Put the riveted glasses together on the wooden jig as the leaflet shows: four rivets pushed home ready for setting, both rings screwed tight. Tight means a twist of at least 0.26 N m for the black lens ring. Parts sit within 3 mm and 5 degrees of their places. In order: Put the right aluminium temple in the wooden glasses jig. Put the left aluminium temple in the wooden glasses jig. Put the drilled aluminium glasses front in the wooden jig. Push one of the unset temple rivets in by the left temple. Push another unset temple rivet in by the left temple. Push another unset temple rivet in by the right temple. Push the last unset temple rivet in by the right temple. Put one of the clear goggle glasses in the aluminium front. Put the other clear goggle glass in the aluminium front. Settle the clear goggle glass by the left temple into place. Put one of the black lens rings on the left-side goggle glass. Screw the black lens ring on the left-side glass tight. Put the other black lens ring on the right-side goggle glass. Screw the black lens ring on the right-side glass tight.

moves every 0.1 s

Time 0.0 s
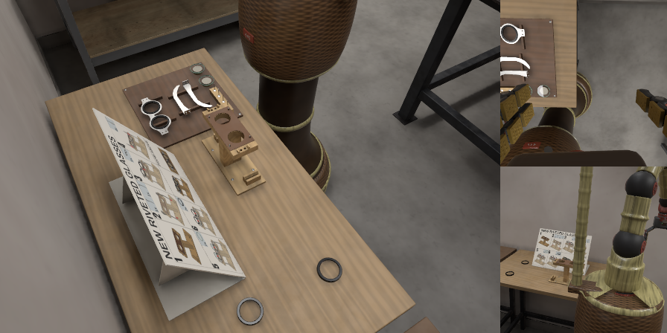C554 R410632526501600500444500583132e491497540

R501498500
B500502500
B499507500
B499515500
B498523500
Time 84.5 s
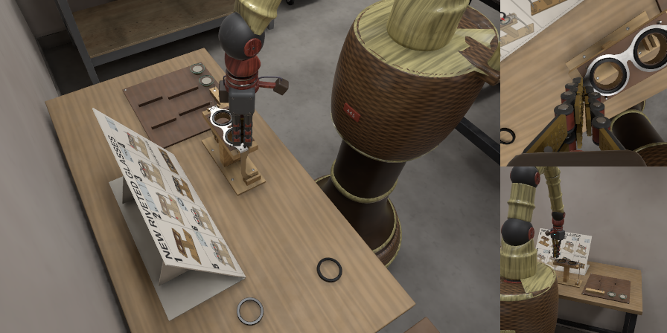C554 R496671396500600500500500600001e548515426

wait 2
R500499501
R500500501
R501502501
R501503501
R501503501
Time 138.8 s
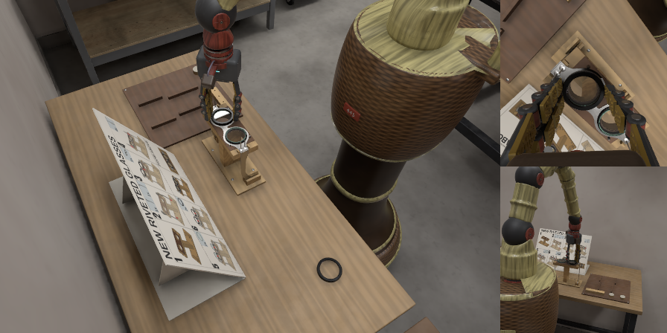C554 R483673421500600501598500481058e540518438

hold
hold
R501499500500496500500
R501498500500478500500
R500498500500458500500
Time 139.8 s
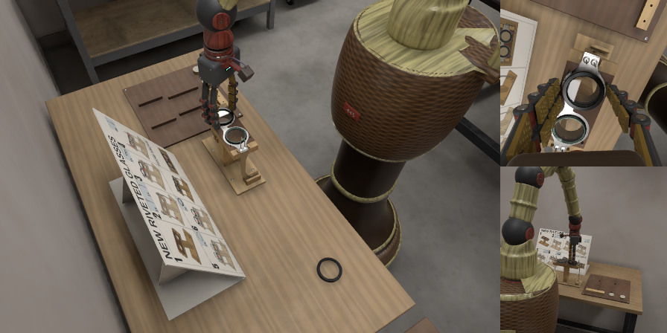C554 R483674421500600500555500584065e540518439

R501498500501445500500
R501499501501445500500
R501499500500448500485
R501499501500466500500
hold
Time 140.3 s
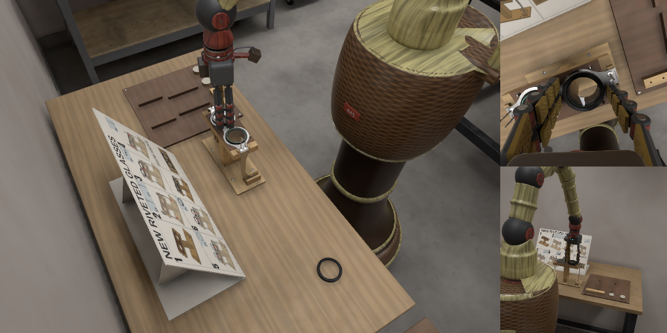C554 R483674421500600500479500598065e540518439

hold
R501498500
hold
hold
hold
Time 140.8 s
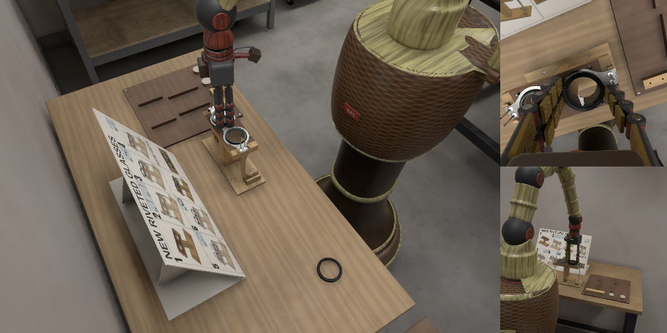C554 R483674421500600500479500598058e540518439

R501498500500503500500
R501498500500521500500
R501498500499542500500
R501498500499554500500
R501498501499555500500
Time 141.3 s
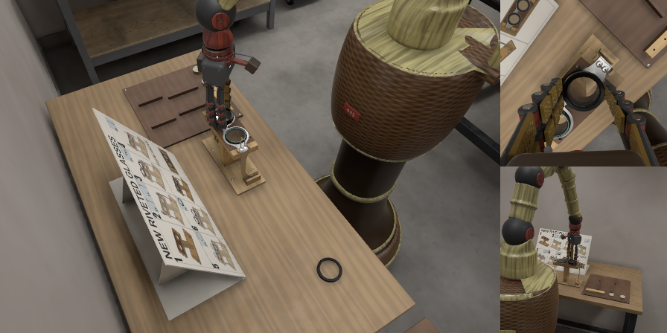C554 R483673421500600500537500593058e540518439

R502499500499555500500
R502499500499556500500
R501499500500556500500
R501498501500556500500
R501499500500555500500
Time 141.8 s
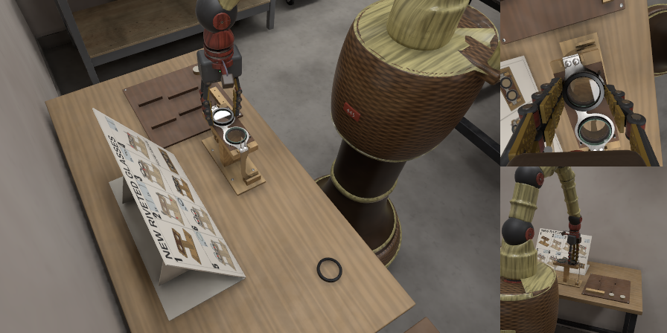C554 R483674421500600500598500521058e540518439

R501499500499552500510
R501499501499534500507
hold
R501498501500502500500
hold
